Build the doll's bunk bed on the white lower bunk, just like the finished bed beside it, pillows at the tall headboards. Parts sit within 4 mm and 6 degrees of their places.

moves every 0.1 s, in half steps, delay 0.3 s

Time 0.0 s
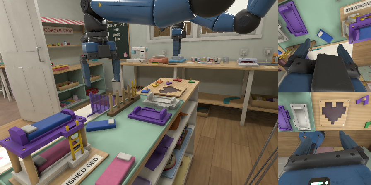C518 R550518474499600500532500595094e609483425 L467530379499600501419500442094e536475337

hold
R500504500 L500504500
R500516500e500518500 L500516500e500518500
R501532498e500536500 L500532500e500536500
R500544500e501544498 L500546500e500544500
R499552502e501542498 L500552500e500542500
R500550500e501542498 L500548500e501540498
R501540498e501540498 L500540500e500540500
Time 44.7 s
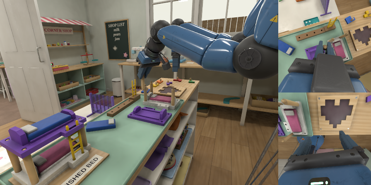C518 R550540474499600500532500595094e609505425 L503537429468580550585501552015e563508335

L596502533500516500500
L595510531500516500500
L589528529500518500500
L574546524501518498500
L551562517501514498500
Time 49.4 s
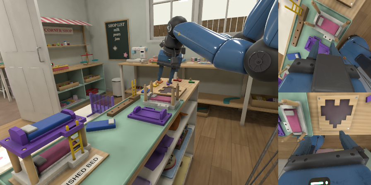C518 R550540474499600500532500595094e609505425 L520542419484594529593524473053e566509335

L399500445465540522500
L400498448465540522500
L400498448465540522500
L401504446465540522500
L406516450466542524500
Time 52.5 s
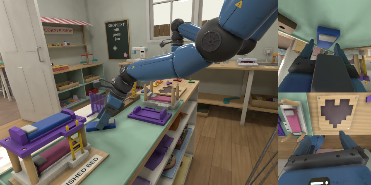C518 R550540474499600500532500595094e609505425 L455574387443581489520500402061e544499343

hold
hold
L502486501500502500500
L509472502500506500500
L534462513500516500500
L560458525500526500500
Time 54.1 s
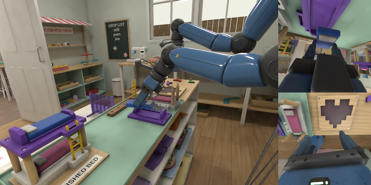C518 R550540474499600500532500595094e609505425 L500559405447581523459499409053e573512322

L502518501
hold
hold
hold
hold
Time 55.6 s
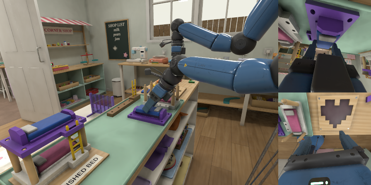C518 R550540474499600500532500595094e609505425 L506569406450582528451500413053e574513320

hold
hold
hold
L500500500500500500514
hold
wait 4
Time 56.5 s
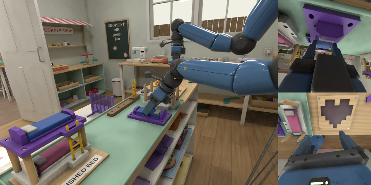C518 R550540474499600500532500595094e609505425 L505571406450582528451500413053e574513321

L503494497
L507484495
L510478495498500499500
L510476495497500497500
L508480497492500488500
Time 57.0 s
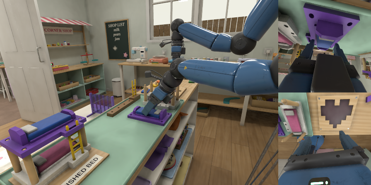C518 R550540474499600500532500595094e609505425 L506569406449581529451500413067e575513320

L504486498487500475500
L500490500480500465500
L497492500475500455500
L496492502474500454513
L497490503476500458500
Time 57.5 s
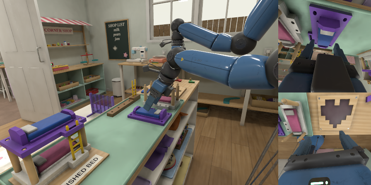C518 R550540474499600500532500595094e609505425 L508565405464591520451500413067e571512326

L499490502483500467500
L500492500489498480500
L501494498494500489500
L501496498497500495500
hold
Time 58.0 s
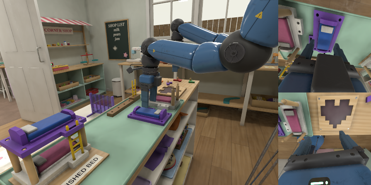C518 R550540474499600500532500595094e609505425 L507563406496600502451500413074e558505340

hold
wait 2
L500512500
L500524500
L500542500
L500554500
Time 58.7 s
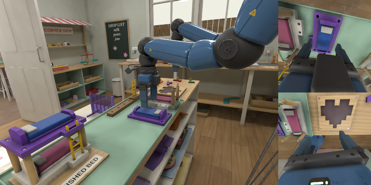C518 R550540474499600500532500595094e609505425 L507562406500600500451500413080e556504342

L500546500
L500530500
L501514498
L501504498
hold
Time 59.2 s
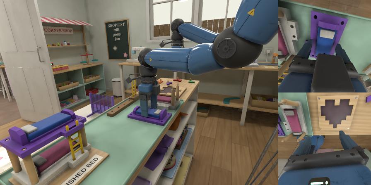C518 R550540474499600500532500595094e609505425 L507573406500600499451500413080e555503343

L500498500502500501474
hold
L500500500500500500500
hold
hold
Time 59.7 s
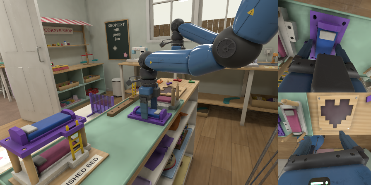C518 R550540474499600500532500595094e609505425 L507575406500600500451500413080e555503343

hold
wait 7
L500488500500498500500
L500470500500492500500
L502446501500480500500
L503424503500470500500
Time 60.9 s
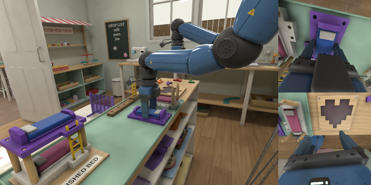C518 R550540474499600500532500595094e609505425 L507574406500600500452500412067e555503343

L503418508500460500500
L505424512498454499500
L507436514498452499500
L508450515500452500500
L510462519500452500500
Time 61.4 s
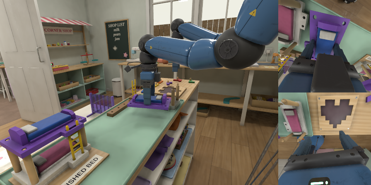C518 R550540474499600500532500595094e609505425 L508556407500600500481500402067e555503343

L510468522500452500500
L511478520500452500500
L511484520500452500500
L512488523500452500500
L512492523500452500500
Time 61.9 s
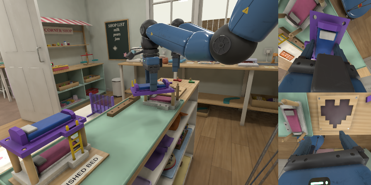C518 R550540474499600500532500595094e609505425 L510546412500600500528500404067e555501347

L512494523500452500500
L512494523500452500500
L513494522500452500500
L511494520500452500500
L510494522500452500500
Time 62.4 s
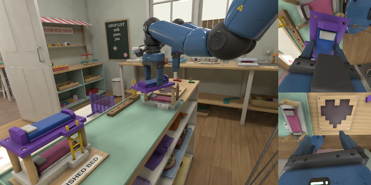C518 R550540474499600500532500595094e609505425 L514544419500600499568500427067e555499352

L512492523502450501500
L511494520502450501500
L511494520500452500500
L510492522501452498500
L510492522500452500500
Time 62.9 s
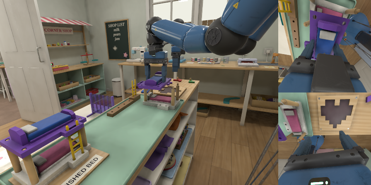C518 R550540474499600500532500595094e609505425 L517542425500600500594500467067e555497356

L511494520500452500500
L511494520500452500500
L511494520500452500500
L511494520500452500500
L510496519502452501500
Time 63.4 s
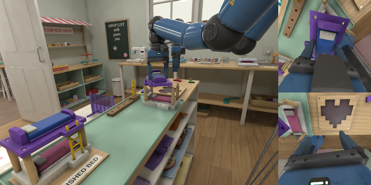C518 R550540474499600500532500595094e609505425 L520541431500600499599500513067e555494360

L510496519502452501500
L510498519500452500500
L510500519500452500500
L510502516501452498500
L508506515501452498500
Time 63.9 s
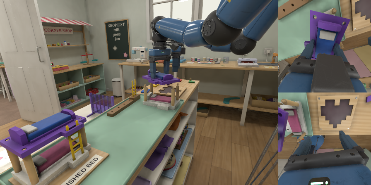C518 R550540474499600500532500595094e609505425 L522540436500600500585500552067e556491364

L507512514500456500500
L505516510500464500500
L503518505500478500500
L502518501500490500500
L501510498
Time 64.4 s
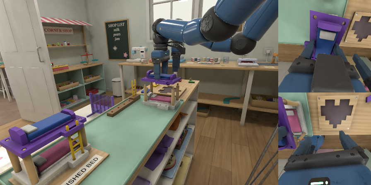C518 R550540474499600500532500595094e609505425 L525544441500600500552500585067e556488367

hold
hold
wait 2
L500500500
L500504500
L500506500
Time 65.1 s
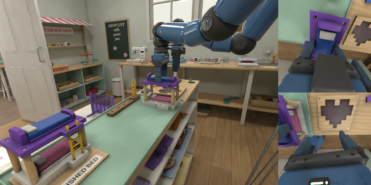C518 R550540474499600500532500595094e609505425 L525546441500600500548500588067e556488367

L500508500
L501508498
L501508498
L500510500
L500508500
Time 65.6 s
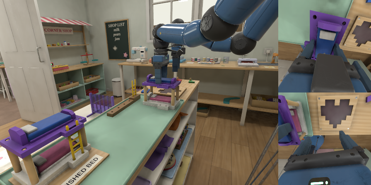C518 R550540474499600500532500595094e609505425 L525548441501600500548500588067e556488368

hold
hold
hold
hold
hold
L500500500500500500513
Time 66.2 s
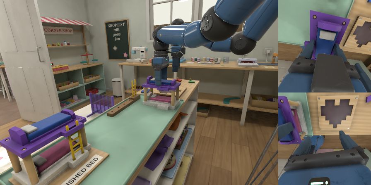C518 R550540474499600500532500595094e609505425 L525550441500600500548500588067e556488367

hold
hold
hold
hold
hold
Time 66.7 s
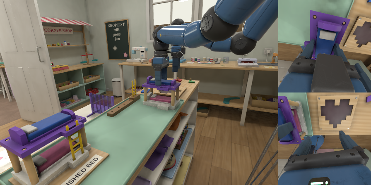C518 R550540474499600500532500595094e609505425 L525550441500600500548500588067e556488367

L501494498
L501484498
L499470502500500503500
L490454505503500508500
L474448512508500515500
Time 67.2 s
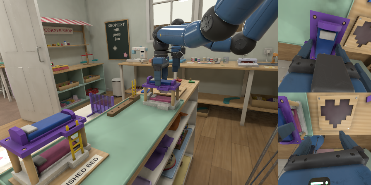C518 R550540474499600500532500595094e609505425 L525550441500600500548500588080e556488367

L445456527515500526500
L419470539520500535473
L406484545521500540500
L404496547523500541500
L410504544521500540500
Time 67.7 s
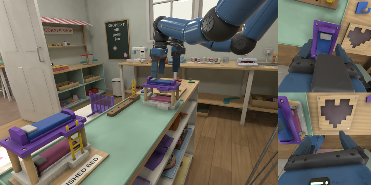C518 R550540474499600500532500595094e609505425 L516538446485598509548500588080e556488367

L427510535518500534500
L456516520513500522500
L482516508508500512500
L495508503
hold
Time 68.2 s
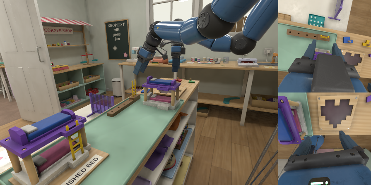C518 R550540474499600500532500595094e609505425 L493538457454585525548500588053e553486369

hold
hold
hold
L496508502
L489518504
L482528508
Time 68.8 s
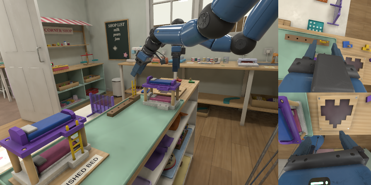C518 R550540474499600500532500595094e609505425 L492540457451583527548500588053e554486369

L478534513
L481530510
L489520506
L495508503
hold
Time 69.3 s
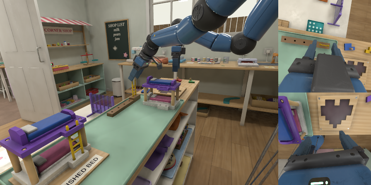C518 R550540474499600500532500595094e609505425 L487547459451583527548500588053e551481373

hold
L501500498500500500475
hold
hold
hold
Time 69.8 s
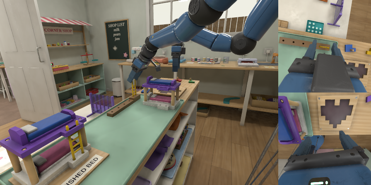C518 R550540474499600500532500595094e609505425 L486549460451583527548500588053e549477375

hold
hold
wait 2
L500486500
L500470500
L501446498500508500500
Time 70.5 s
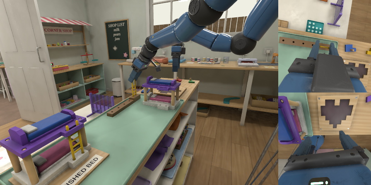C518 R550540474499600500532500595094e609505425 L486549460451583527548500588036e549477375

L503426497500518500500
L506416487500530500500
L512414476500540500500
L520428459500548500500
L524448444500556500500
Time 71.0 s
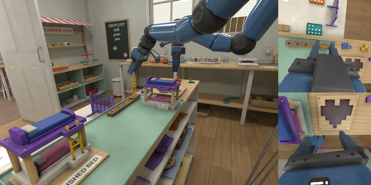C518 R550540474499600500532500595094e609505425 L487535460454583532556500583036e550483371

L531466437500560500500
L536480433500560500500
L545486436498558499500
L555488442498560499500
L565488453500560500500
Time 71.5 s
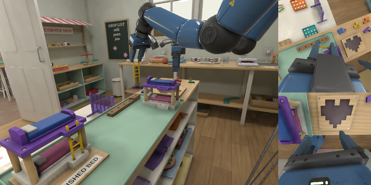C518 R550540474499600500532500595094e609505425 L494520446474582551589500545036e551496355

L574488460500560500500
L581490467498560499500
L584494470498558499500
L572504475498552499500
L557518480498544499500
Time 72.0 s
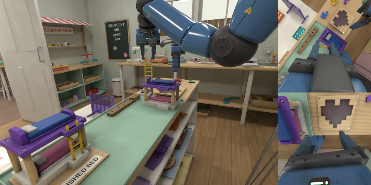C518 R550540474499600500532500595094e609505425 L513516431508583556599501484036e554503343

L533524489498528499500
L514526496498514499500
L503518500
L500508500
hold
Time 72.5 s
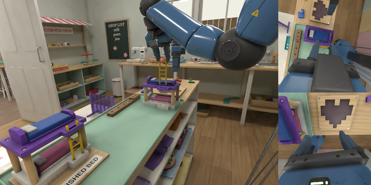C518 R550540474499600500532500595094e609505425 L526519426526583549588500453036e555504341

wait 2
L498500499
L497502500
L498508499
L500514500
L500526500
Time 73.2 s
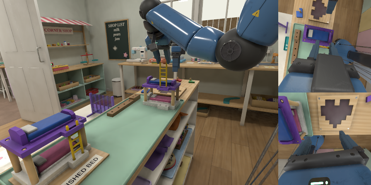C518 R550540474499600500532500595094e609505425 L526521426527583549588500452036e556504340

L500540500
L501558498
L500570500502500501500
L500570500
L500560500
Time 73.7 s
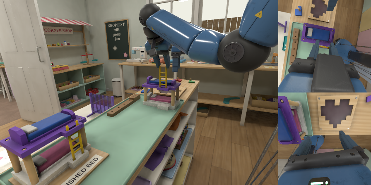C518 R550540474499600500532500595094e609505425 L526527426527583549588499452036e557505339

L501542498
L501526498
L500518500
L500516500
hold
